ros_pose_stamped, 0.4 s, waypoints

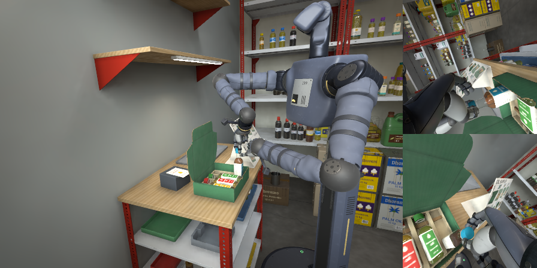R 345 -162 173, 1 0 -100, -9 -100 0, 22, tips 15 28 124, 24 65 126, 6 65 125, -10 43 56, -22 42 51. L 322 -117 164, 41 -81 -42, 89 45 0, 36, tips 15 -21 125, 24 -73 126, 6 -72 125, -10 -40 66, -21 -39 60. Base. Camera 685 857 536, -14 -96 -25, -99 16 -5
right_pose: {position: {x: 0.3446, y: -0.1617, z: 0.1729}, orientation: {x: 0.999, y: -0.044, z: 0.004, w: 0.001}}
right_gripper: {position: 0.0219}
right_thumb: {thumb_x: 0.0155, thumb_y: 0.0283, thumb_z: 0.1241}
right_index: {index_x: 0.0236, index_y: 0.0653, index_z: 0.1255}
right_middle: {middle_x: 0.0063, middle_y: 0.0650, middle_z: 0.1253}
right_ring: {ring_x: -0.0100, ring_y: 0.0433, ring_z: 0.0557}
right_little: {little_x: -0.0219, little_y: 0.0418, little_z: 0.0510}
left_pose: {position: {x: 0.3215, y: -0.1172, z: 0.1637}, orientation: {x: 0.441, y: 0.719, z: -0.281, w: 0.458}}
left_gripper: {position: 0.0362}
left_thumb: {thumb_x: 0.0151, thumb_y: -0.0212, thumb_z: 0.1247}
left_index: {index_x: 0.0242, index_y: -0.0727, index_z: 0.1258}
left_middle: {middle_x: 0.0062, middle_y: -0.0722, middle_z: 0.1255}
left_ring: {ring_x: -0.0097, ring_y: -0.0401, ring_z: 0.0660}
left_little: {little_x: -0.0210, little_y: -0.0393, little_z: 0.0597}
base: {forward: 0.0000, left: 0.0000, turn_left: 0.000}

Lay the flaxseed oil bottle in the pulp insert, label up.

right_pose: {position: {x: 0.3444, y: -0.1620, z: 0.1734}, orientation: {x: 0.999, y: -0.044, z: 0.004, w: 0.001}}
right_gripper: {position: 0.0249}
right_thumb: {thumb_x: 0.0154, thumb_y: 0.0261, thumb_z: 0.1241}
right_index: {index_x: 0.0234, index_y: 0.0679, index_z: 0.1254}
right_middle: {middle_x: 0.0063, middle_y: 0.0676, middle_z: 0.1253}
right_ring: {ring_x: -0.0102, ring_y: 0.0436, ring_z: 0.0555}
right_little: {little_x: -0.0214, little_y: 0.0415, little_z: 0.0514}
left_pose: {position: {x: 0.3263, y: -0.1267, z: 0.1589}, orientation: {x: 0.441, y: 0.719, z: -0.281, w: 0.458}}
left_gripper: {position: 0.0359}
left_thumb: {thumb_x: 0.0153, thumb_y: -0.0211, thumb_z: 0.1247}
left_index: {index_x: 0.0242, index_y: -0.0728, index_z: 0.1258}
left_middle: {middle_x: 0.0062, middle_y: -0.0723, middle_z: 0.1255}
left_little: {little_x: -0.0217, little_y: -0.0392, little_z: 0.0592}
